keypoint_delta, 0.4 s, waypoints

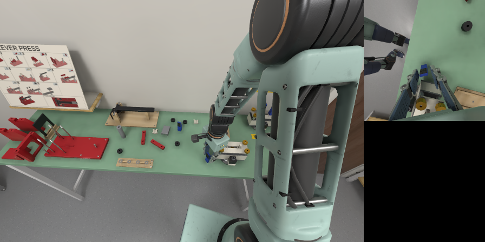R 127 653 334, 0 100 -1, -47 0 88, 36. Base. Camera 712, 0 77 64, 100 0 0

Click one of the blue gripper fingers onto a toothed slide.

R500500500487500524513500476
